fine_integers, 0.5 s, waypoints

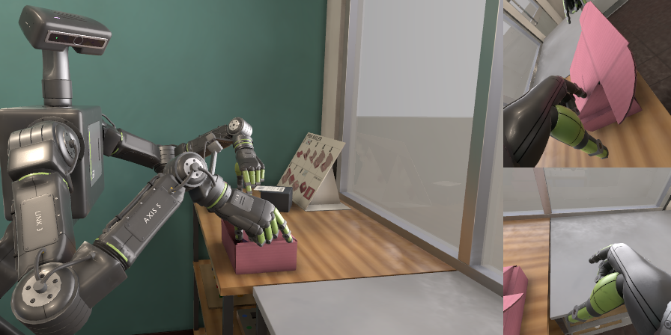R 467 -269 153, 32 46 -83, 87 -49 7, 63, tips 15 -6 125, 15 101 125, 6 44 74, -10 41 66, -21 39 59. L 505 157 141, 1 -8 -100, -12 99 -8, 64, tips 15 9 124, 16 -96 127, 6 -43 74, -10 -40 66, -21 -39 60. Base. Camera 283 -1086 444, 19 97 -17, 98 -19 2
46747,-26892,15325,-23955,-14370,-7820,6334,1454,-595,12467,1477,10118,12477,648,4360,7408,-1004,4054,6574,-2094,3883,5941,50524,15734,14094,-1928,31258,-1329,6392,1527,948,12386,1572,-9558,12651,646,-4330,7442,-979,-4018,6605,-2102,-3869,5977,0,0,0

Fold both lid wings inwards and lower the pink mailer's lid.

45456,-27258,15925,-18095,-22200,-6688,6620,1559,-947,12398,1498,10324,12509,646,4359,7414,-1007,4052,6559,-2096,3896,5883,49149,15996,13094,-2236,31351,740,6303,1543,890,12433,1602,-9316,12674,628,-4256,7280,-985,-4022,6543,-2076,-3863,5983,3,0,0
